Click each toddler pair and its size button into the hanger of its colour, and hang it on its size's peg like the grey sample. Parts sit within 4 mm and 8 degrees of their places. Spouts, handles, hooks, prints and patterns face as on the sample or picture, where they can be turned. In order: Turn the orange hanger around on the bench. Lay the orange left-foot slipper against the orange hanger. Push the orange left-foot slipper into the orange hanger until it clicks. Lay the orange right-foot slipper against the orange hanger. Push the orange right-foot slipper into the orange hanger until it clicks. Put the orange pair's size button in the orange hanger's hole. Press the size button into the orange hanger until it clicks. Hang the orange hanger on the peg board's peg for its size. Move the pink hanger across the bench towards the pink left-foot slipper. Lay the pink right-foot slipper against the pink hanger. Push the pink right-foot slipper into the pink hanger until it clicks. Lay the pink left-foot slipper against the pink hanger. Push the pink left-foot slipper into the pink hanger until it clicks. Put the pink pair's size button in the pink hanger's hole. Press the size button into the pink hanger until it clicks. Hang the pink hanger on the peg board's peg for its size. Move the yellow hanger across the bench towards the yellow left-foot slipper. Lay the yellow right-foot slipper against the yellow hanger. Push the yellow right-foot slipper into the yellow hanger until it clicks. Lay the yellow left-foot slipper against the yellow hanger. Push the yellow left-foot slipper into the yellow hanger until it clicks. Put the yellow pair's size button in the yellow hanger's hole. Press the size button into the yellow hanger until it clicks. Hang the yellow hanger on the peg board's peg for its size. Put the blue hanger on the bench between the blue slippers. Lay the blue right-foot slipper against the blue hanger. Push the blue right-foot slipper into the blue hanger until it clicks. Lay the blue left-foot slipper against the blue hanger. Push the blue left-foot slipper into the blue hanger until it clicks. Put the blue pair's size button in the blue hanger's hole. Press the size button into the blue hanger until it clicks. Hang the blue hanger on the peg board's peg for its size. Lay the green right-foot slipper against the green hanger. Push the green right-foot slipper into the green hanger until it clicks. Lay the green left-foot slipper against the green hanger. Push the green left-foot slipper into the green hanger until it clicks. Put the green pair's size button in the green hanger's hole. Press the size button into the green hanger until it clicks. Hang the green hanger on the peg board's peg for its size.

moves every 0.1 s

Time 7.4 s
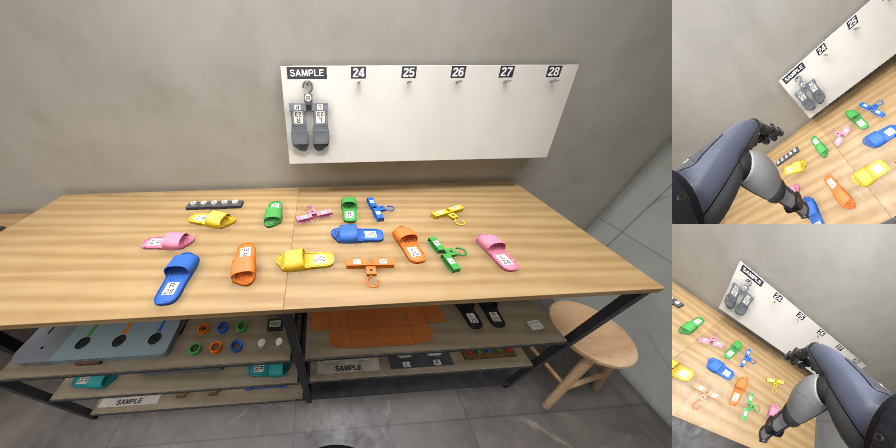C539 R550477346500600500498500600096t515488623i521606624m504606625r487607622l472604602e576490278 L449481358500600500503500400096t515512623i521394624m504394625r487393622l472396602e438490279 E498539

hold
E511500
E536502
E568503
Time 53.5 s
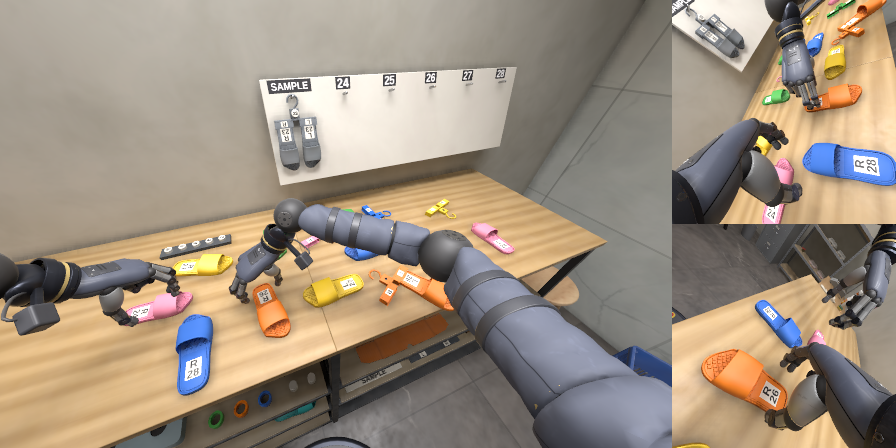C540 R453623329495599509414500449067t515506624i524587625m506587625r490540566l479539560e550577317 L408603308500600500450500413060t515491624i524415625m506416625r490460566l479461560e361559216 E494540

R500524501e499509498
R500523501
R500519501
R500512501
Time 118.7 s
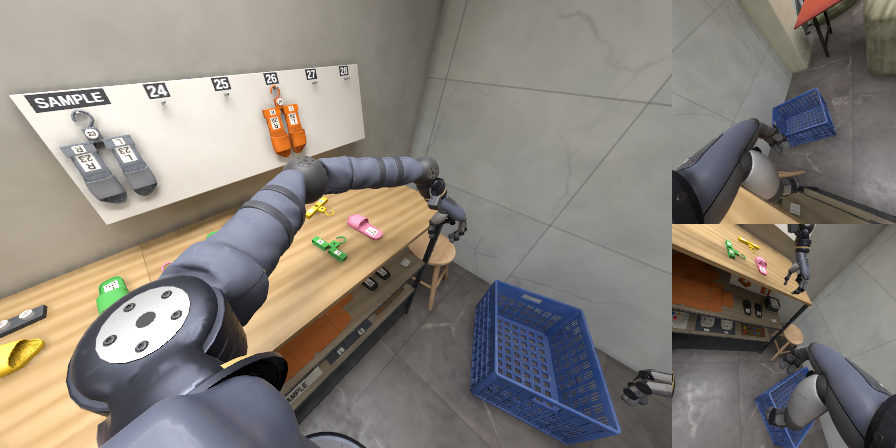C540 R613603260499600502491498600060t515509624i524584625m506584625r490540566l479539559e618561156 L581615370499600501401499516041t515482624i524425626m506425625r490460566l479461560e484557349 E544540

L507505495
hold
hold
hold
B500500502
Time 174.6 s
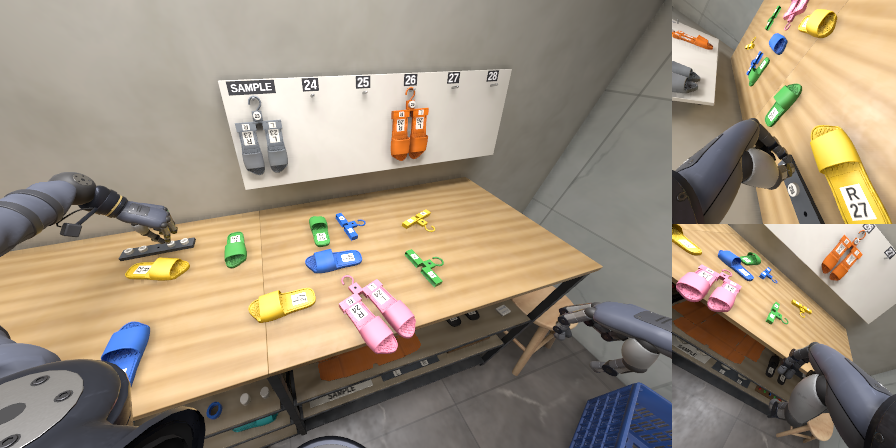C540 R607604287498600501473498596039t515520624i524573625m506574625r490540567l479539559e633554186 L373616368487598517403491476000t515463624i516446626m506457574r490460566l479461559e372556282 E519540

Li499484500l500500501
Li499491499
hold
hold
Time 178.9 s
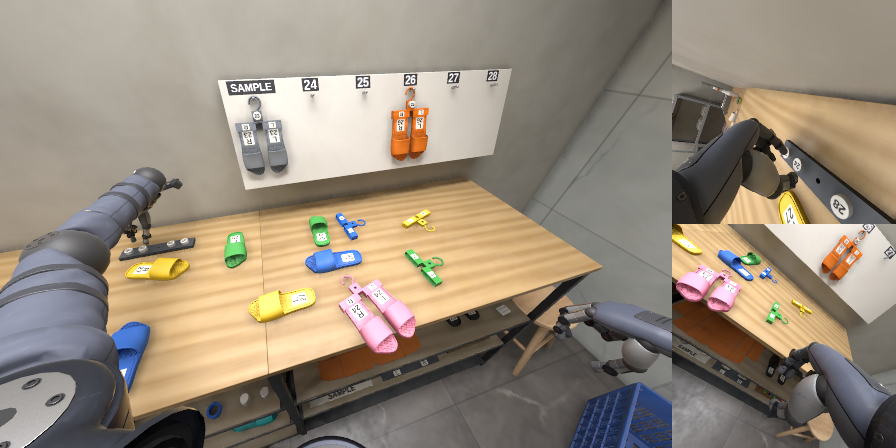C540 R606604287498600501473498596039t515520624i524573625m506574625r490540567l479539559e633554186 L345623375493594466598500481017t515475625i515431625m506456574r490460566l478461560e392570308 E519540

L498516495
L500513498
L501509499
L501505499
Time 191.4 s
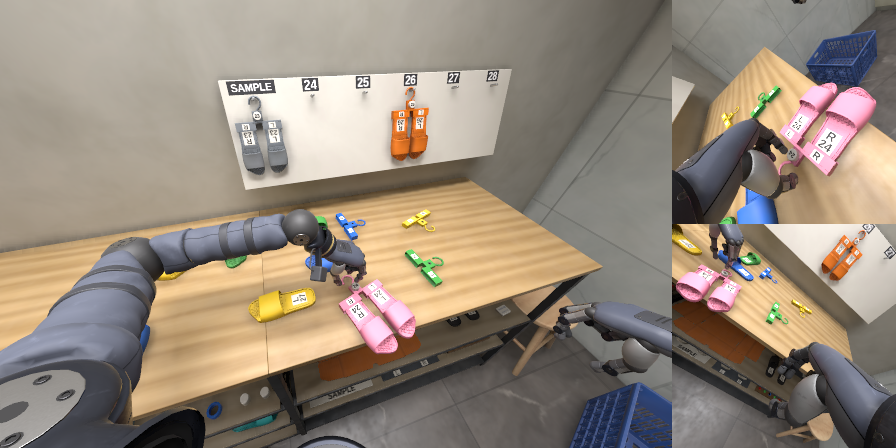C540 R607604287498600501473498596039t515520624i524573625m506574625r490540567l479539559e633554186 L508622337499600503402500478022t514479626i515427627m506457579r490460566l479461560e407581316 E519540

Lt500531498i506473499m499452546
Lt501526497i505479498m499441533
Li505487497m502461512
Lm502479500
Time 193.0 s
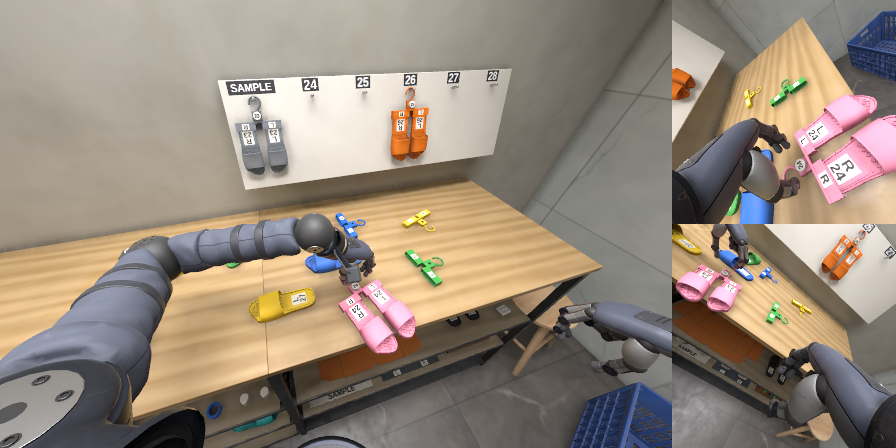C540 R606604287498600501473498596039t515520624i524573625m506574625r490540567l479539559e633554186 L513619338497600504417500444044t515483624i524425626m506423625r490460566l479461560e414583319 E519540

L501501500500499500500t500496499i500504499
Lt501482496i499510498m500509497r500500497l500499498
Lt500494499i500503499m500503499r500500499l500500499
L499502500t500504501i500496501m500499501r500500501l500500501
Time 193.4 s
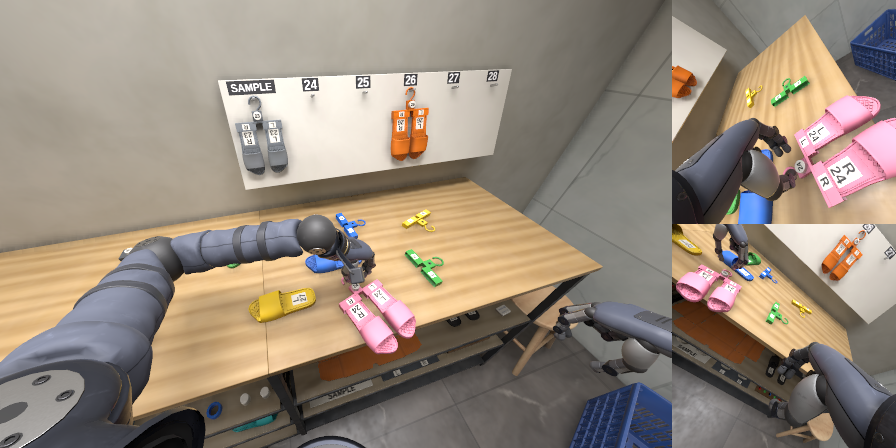C540 R606604287498600501473498596039t515520624i524573625m506574625r490540567l479539559e633554186 L513619338497600503418500443024t515470622i523432624m506431623r490460564l478461558e415583320 E519540

L499510500l500500501
L498519500
L499523501m500499500
L499524501
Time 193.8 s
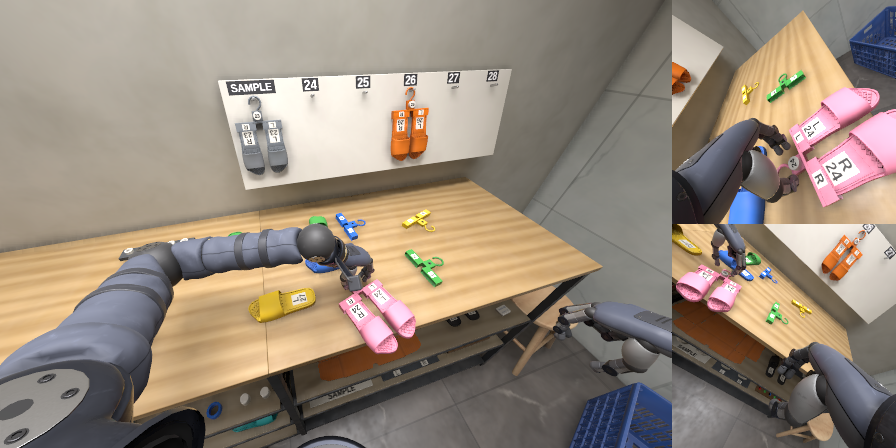C540 R607604287498600501473498596039t515520624i524573625m506574625r490540567l479539559e633554186 L513626338497600503418500443038t515480624i523426626m506427625r490460566l478461559e414586318 E519540

L500519500
L500512500
L500505500
hold
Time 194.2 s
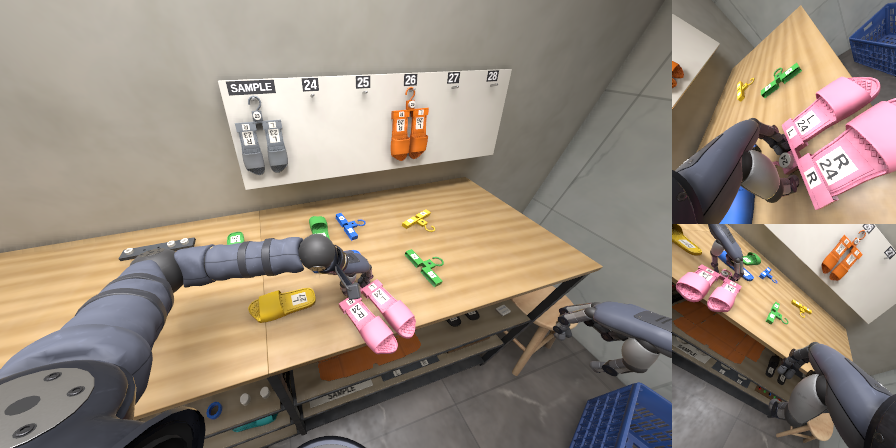C540 R607604287498600501473498596039t515520624i524573625m506574625r490540567l479539559e633554186 L513632338498600504418500443039t515480624i523426625m506426625r490460566l478461559e413589317 E519540

L499501500
Li501500500
Lt500495500i501505500m500505500
Li500505500
Li500506500m500505500
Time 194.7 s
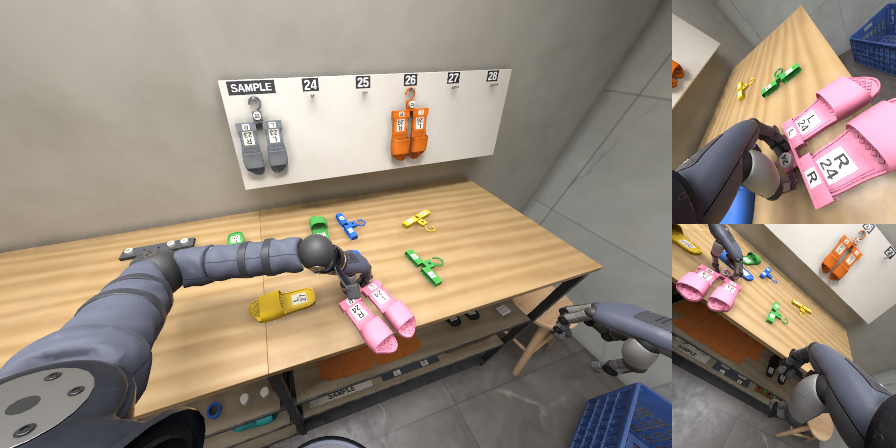C540 R606604287498600501473498596039t515520624i524573625m506574625r490540567l479539559e633554186 L513632338498600504418500443031t515476624i524429626m506431625r490460566l478461559e413589317 E519540

Lt500496500i500506500m500505500
Li500506500m500505500
Lt500497500i500506500m500505500
Lt500501500i500507500m500500499
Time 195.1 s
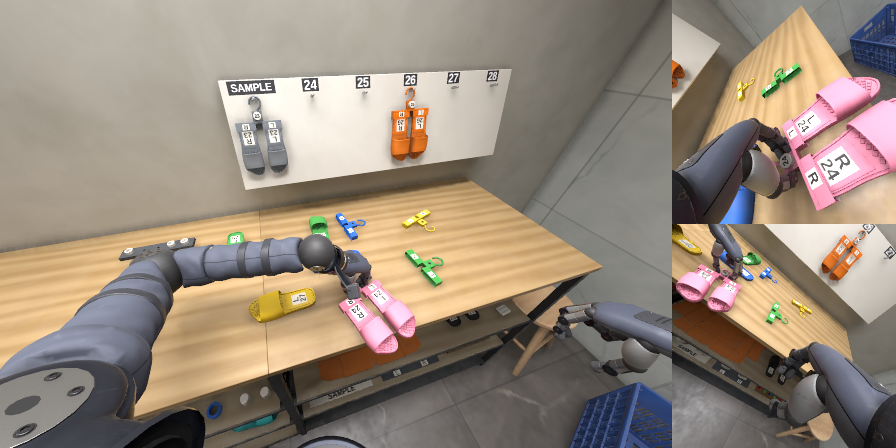C540 R606604287498600501473498596039t515520624i524573625m506574625r490540567l479539559e633554186 L513632338498600504418500443026t515475625i524434626m506434626r490460566l478461559e413589317 E519540

Lt500501500i499507499m500499499
Lt500490498m500505498r500500499
Lt502475493i498510496m499512496r500500497l501500498
Lt504464486i497516494m499517494
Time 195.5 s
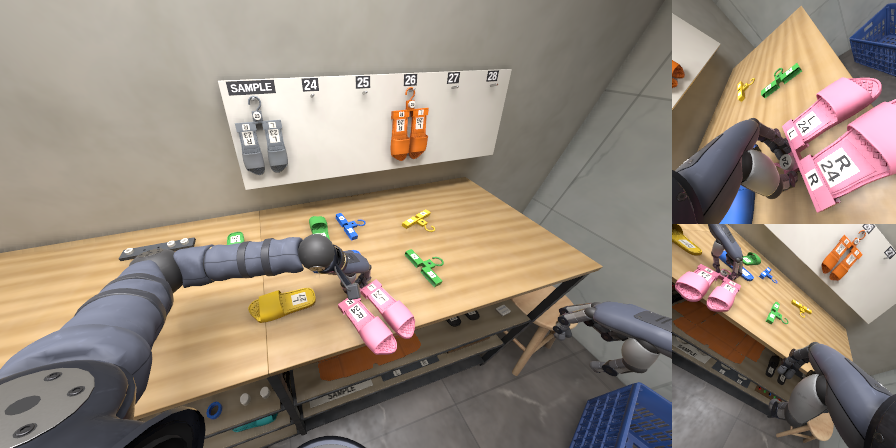C540 R606604287498600501473498596039t515520624i524573625m506574625r490540567l479539559e633554186 L513632338498600504418500443023t515474624i524436626m506436625r490460564l479461558e413589317 E519540

Lt504464485i497517493m499516493r500500497l501499497
L500499500i498518493m500517493r500500497
L500491500r500500497l501500498
L500480500t504466486r500500497l500500498e502489506
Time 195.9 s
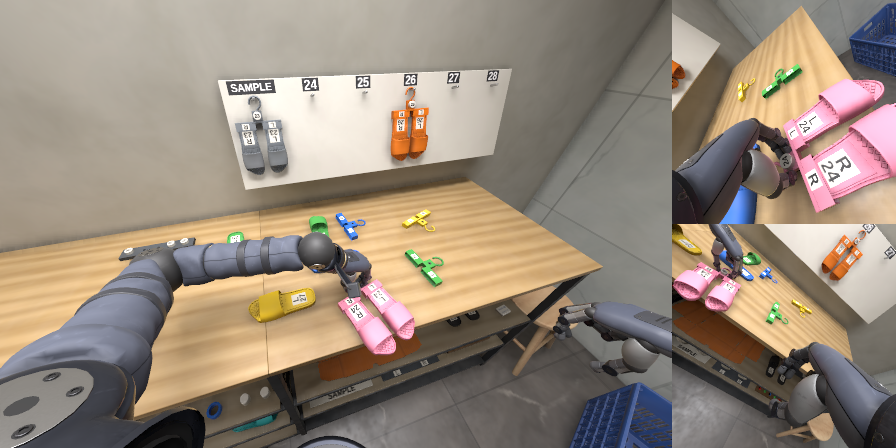C540 R606604287498600501473498596039t515520624i524573625m506574625r490540567l479539559e633553186 L513629338497600504418500443022t515473624i525436625m508436625r490460561l479460555e413588317 E519540

L501468500r500500497l500500498e503482509
L500458501501500501500
L498450510505501502500i496517494r500499497l500499498
L495447520509502503500
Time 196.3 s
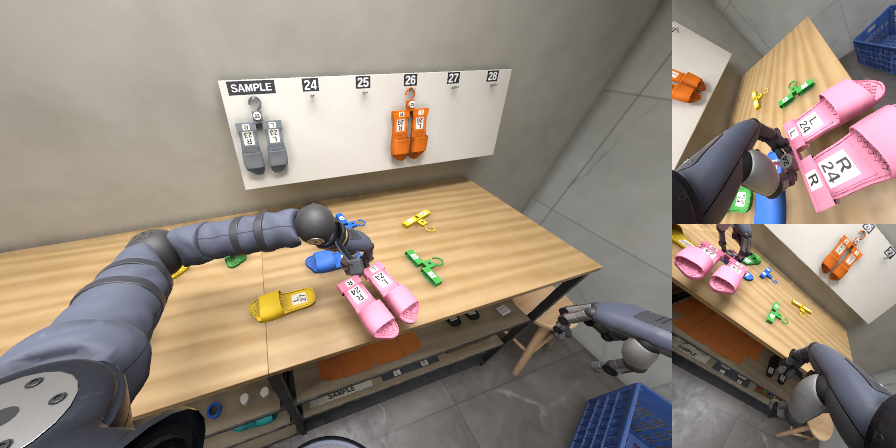C540 R606604287498600501473498596039t515520624i524573625m506574625r490540567l479539559e633554186 L512610341495599509417501444022t515473624i524436625m508436625r490459558l479459553e415580321 E519540

L491452532512504504500
L487458540515505505500r499499499l500499498
L486461544518505506500
L486462544519505507500
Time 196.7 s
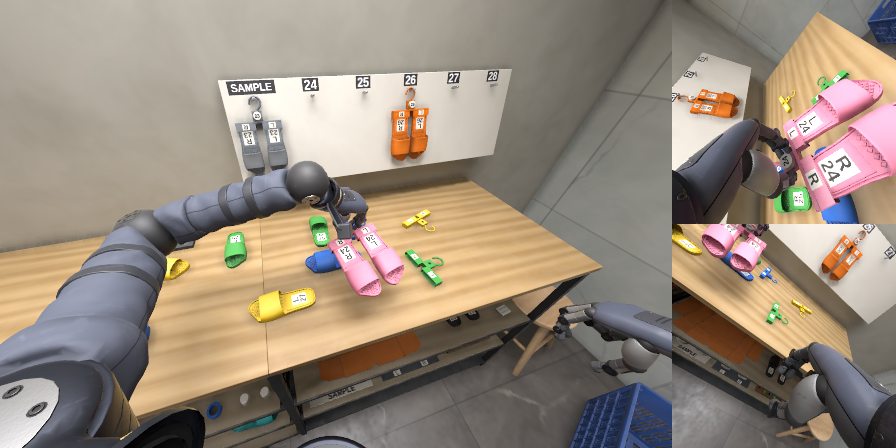C540 R606604287498600501473498596039t515520624i524573625m506574625r490540567l479539559e633554186 L507594357490595529414506450022t515473624i524436626m508436625r490458557l478458551e414570323 E519540

L487463544520505508500r500498499
L487463544521505508500
L486463544522505509500
L486463544522505509500e497484500
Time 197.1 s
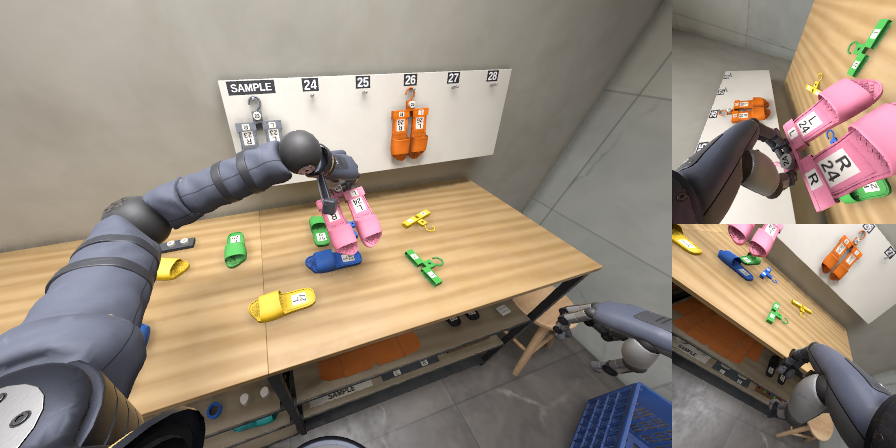C540 R606604287498600501473498596039t515520624i524573625m506574625r490540567l479539559e633554186 L501575380481577561409509461022t515473624i524436626m508436625r490457556l478458551e413563324 E519540

L486464544521504510500
L486464544521504510500
L487465544520504510500
L486464545520503510500
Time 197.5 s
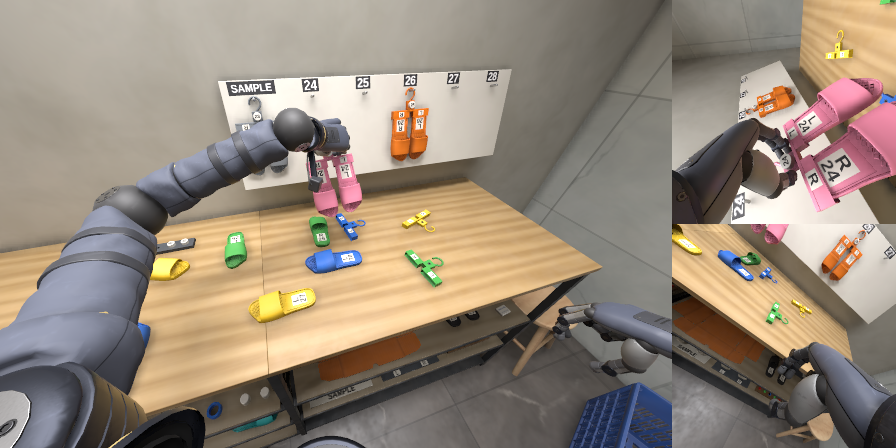C540 R606604287498600501473498596039t515520624i524573625m506574625r490540567l479539559e633554186 L494558401475551582405506468022t515473624i524436626m508436625r490457556l478458551e413558324 E519540

L486465544518502509500t505466486m498518492
L487466543516502508500
L489470538513502507500
L490474531510501505500
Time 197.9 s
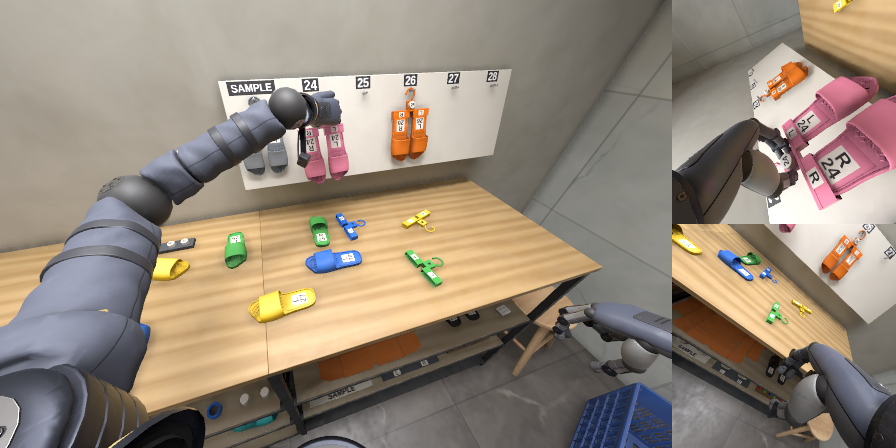C540 R606604287498600501473498596039t515520624i524573625m506574625r490540567l479539559e633554186 L489544419473529592404501471022t517473624i524436626m508436625r490457556l478458551e417554326 E519540

L493481523507501503500
L495488515505501502500
L498494507
hold
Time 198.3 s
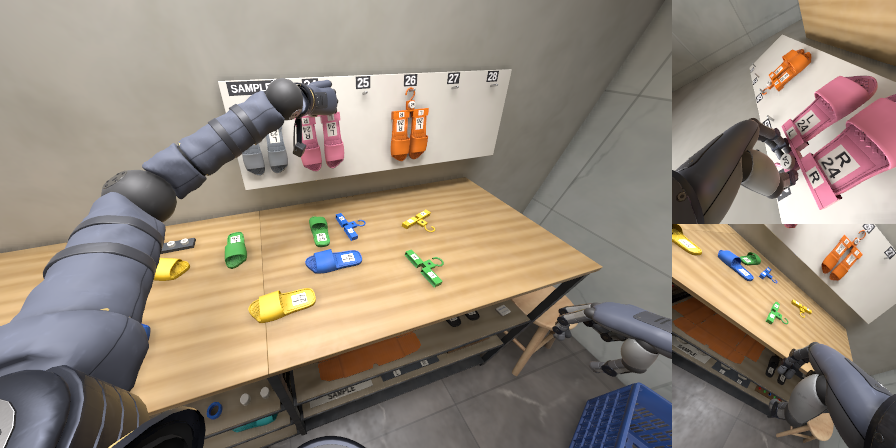C540 R607604287498600501473498596039t515520624i524573625m506574625r490540567l479539559e633554186 L487539425473523594404500472022t517473624i524436626m508437625r490457556l478458551e419552327 E519540

L501499499500500500500
L500500499
L500501501t502465485
L498502508500500501500e503497501
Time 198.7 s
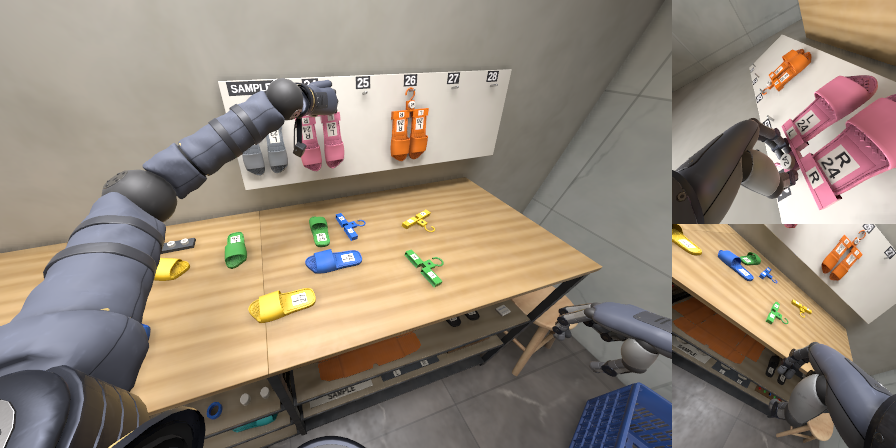C540 R607604287498600501473498596039t515520624i524573625m506574625r490540567l479539559e633554186 L487539425473523594404500472022t516473624i524436626m508436625r490457556l478458551e419552327 E519540

L496504515e504496501
L495505519
L495506520
L495507517
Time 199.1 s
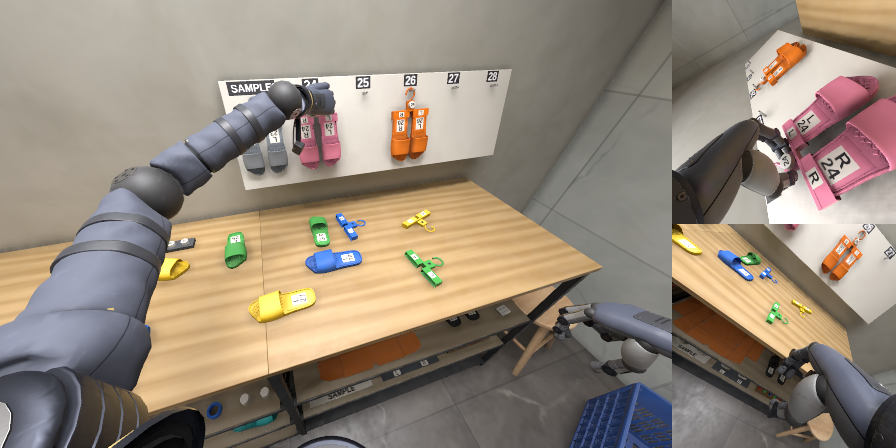C540 R606604287498600501473498596039t515520624i524573625m506574625r490540567l479539559e633554186 L485541434473522594404499472022t516473624i524436626m508436625r490457556l478458551e422551328 E519540

L496506512
L497506507
L499505503
L500503500
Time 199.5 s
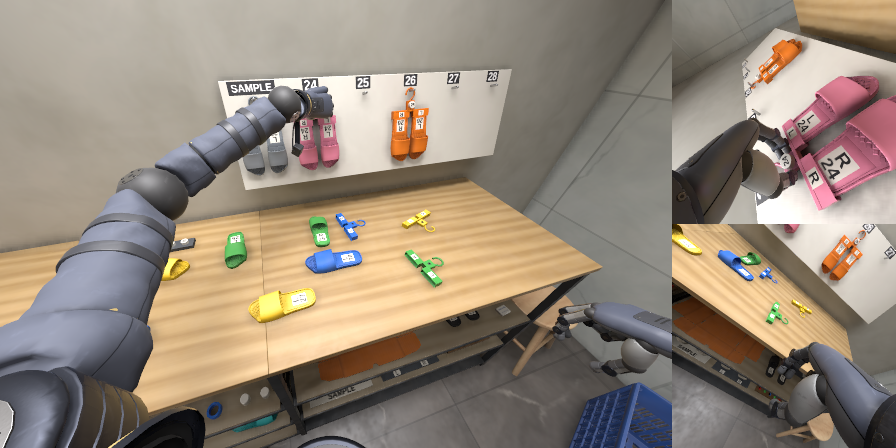C540 R606604287498600501473498596039t515520624i524573625m506574625r490540567l479539559e633554186 L484544436473522594404499472022t516473624i524436626m508436625r490457556l478458551e423552328 E519540

hold
Li498516494m498518491
hold
L500500500500500501500
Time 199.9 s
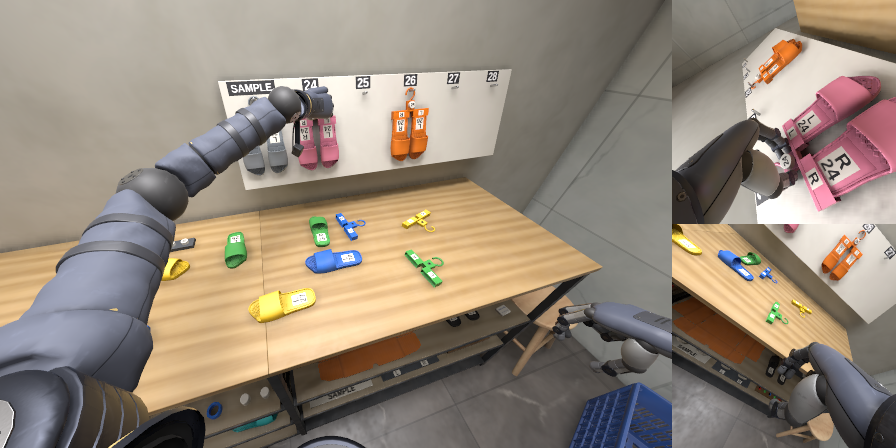C540 R607604287498600501473498596039t515520624i524573625m506574625r490540567l479539559e633554186 L484544436473522594404499472022t516473624i525436625m508436625r490457556l478458551e423552328 E519540

hold
L500501500501501501500
hold
hold
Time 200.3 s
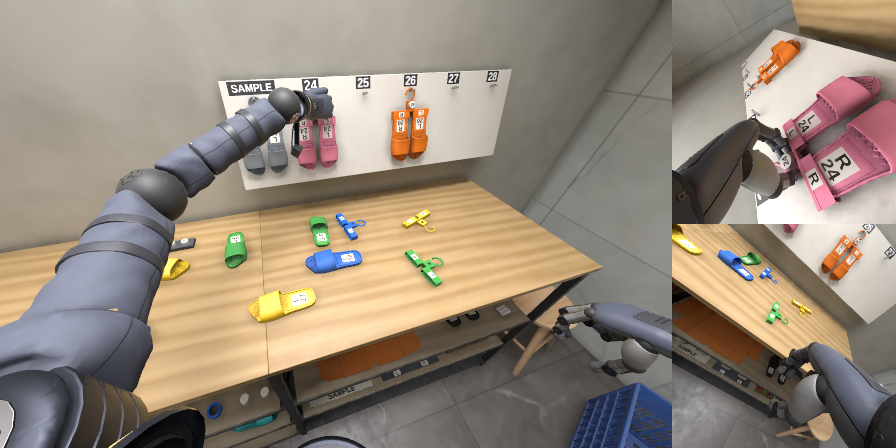C540 R607604287498600501473498596039t515520624i524573625m506574625r490540567l479539559e633554186 L484544436473521594404498473022t516473624i525436625m508436625r490457556l478458551e423552328 E519540

Lt503467487i497515495
L500500501t501483495i499507498m498509496
Lt500501500i501500500m500500501
L500500501t500501500i500498500m500498500
